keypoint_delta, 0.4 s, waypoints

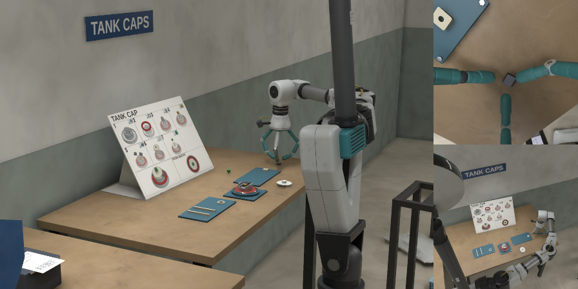R 235 731 2488, -1 100 4, 24 -4 97, 30, tips 0 -22 167, 19 11 168, -18 11 168. Base. Camera 731, 0 25 97, 100 0 0

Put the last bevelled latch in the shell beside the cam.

R499516505502499486504503495t500500500i500501500m500500500 B500500500
